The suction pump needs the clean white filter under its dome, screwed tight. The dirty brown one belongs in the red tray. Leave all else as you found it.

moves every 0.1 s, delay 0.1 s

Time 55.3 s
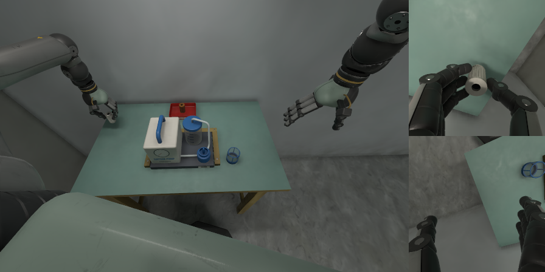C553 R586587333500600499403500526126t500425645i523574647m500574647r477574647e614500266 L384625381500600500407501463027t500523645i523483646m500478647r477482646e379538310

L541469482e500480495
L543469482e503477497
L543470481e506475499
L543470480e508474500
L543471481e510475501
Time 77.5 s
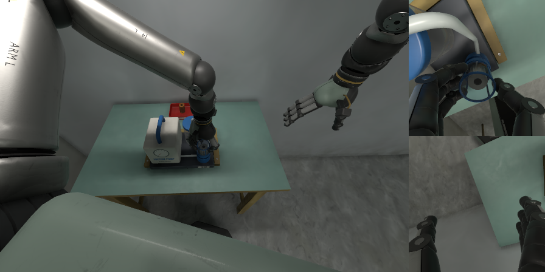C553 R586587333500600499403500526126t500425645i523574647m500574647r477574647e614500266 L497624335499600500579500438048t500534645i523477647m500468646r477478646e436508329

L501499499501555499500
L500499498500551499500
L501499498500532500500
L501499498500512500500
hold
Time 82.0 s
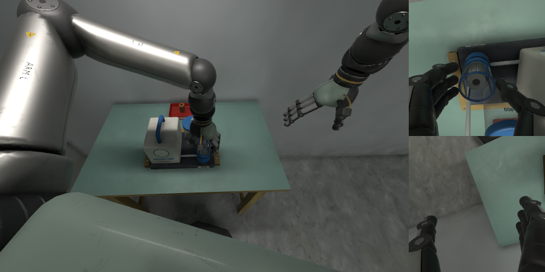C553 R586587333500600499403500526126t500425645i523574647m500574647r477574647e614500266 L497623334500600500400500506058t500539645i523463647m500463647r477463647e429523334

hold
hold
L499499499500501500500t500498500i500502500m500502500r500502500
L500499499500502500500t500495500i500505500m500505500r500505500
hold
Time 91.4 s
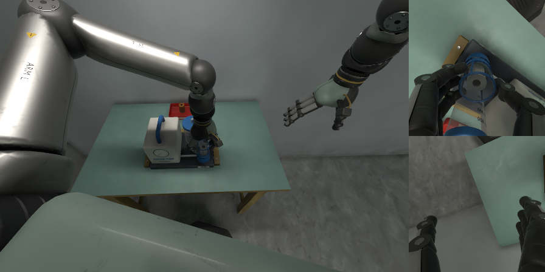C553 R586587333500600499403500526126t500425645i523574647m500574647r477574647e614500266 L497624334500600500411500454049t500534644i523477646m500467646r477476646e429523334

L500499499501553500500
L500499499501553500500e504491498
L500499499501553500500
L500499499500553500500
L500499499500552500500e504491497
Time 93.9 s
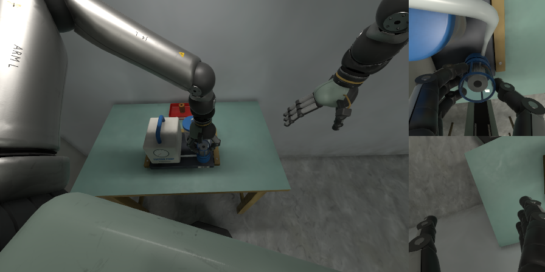C553 R586587333500600499403500526126t500425645i523574647m500574647r477574647e614500266 L497624334500600500597500477048t500534644i523477646m500467646r477477646e435510329

L500499498500518500500
L500499498500514499500
L500499499500510499500
L500499499500507500500
L500499499500498500500
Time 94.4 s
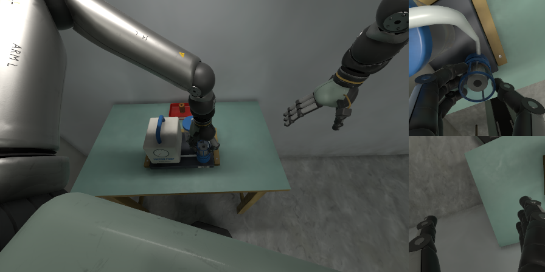C553 R586587333500600499403500526126t500425645i523574647m500574647r477574647e614500266 L497625334500600500588500452048t500533644i523477647m500468646r477478646e435509329

hold
hold
hold
hold
Lt500486497i500509498m500509499r500506499
L500499499500501500500t500498500i500502500m500502500r500501500
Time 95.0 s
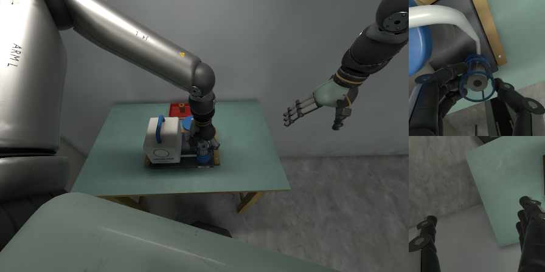C553 R586587334500600499403500526126t500425645i523574647m500574647r477574647e614500266 L497625334500600500589500453048t500533644i523477647m500468646r477478646e435509329

L500499499500502500500t500501500i500499500m500499500r500499500
L500499499500502500500
Lt500501500i500499500m500499500r500499500
L499497499500502500500
L499484499t500504500i500497500m500496500r500496500
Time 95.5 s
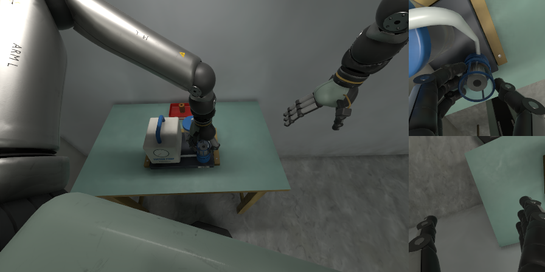C553 R586587334500600499403500526126t500425645i523574647m500574647r477574647e614500266 L497624334500600500587500451052t500535645i523475647m500465647r477476646e436509329

L499468498t500509500i500489499m500492500r500488500
L499454494t500512500i500481499m500490500r500482500
L499449488t500512500i500482499m500489500r500481500e489472480
L500456475t500512500i500485500m500488500r500485500e491474480
L501465463t500512500i500488500m500488500r500487500e494479483
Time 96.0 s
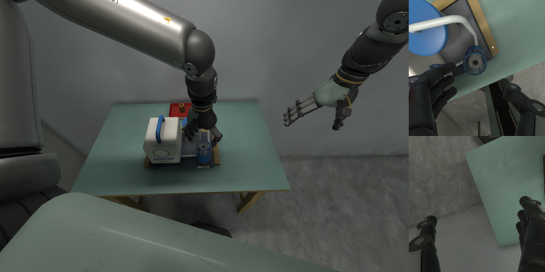C553 R586587333500600499403500526126t500425645i523574647m500574647r477574647e614500266 L497604331500600501587500450074t500546645i523457646m500455647r477458647e430499322

L500477459
L500488463t500505500m500496500
L500496477t500501500m500500499
Lt500499500m500502500
hold
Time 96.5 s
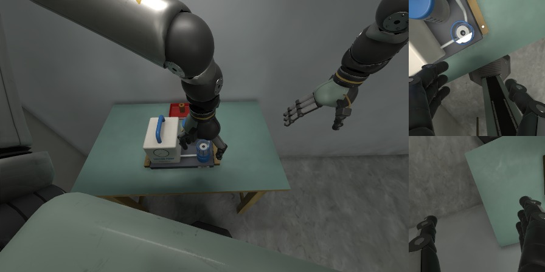C553 R586587334500600500403500526126t500425645i523574647m500574647r477574647e614500267 L497596315500600501587501450092t500555645i523448647m500446646r477448647e428491317

hold
L499499499
hold
hold
hold
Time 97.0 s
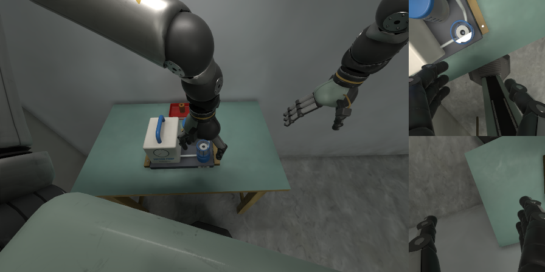C553 R586587334500600499403500526126t500425645i523574647m500574647r477574647e614500267 L497596315500600500587500450090t500554645i523448647m500447647r477447647e428491316

hold
hold
hold
hold
hold
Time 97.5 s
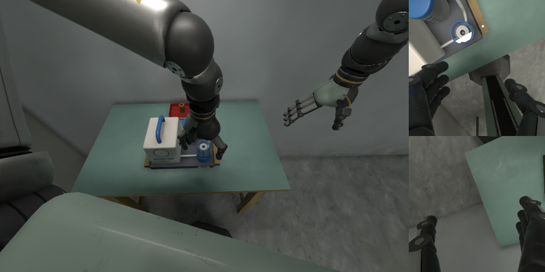C553 R586587334500600499403500526126t500425645i523574647m500574647r477574647e614500267 L497596315500600500587500450090t500554645i523448647m500447647r477447647e428491316

hold
hold
hold
hold
hold
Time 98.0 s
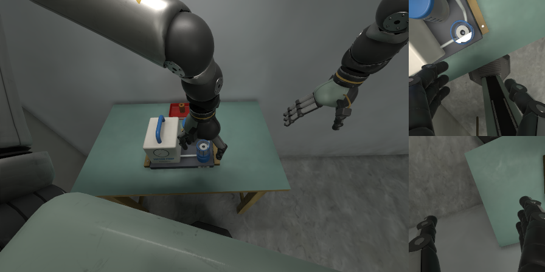C553 R586587334500600499403500526126t500425645i523574647m500574647r477574647e614500267 L497596315500600500587500450090t500554645i523448647m500447647r477447647e428491316

done
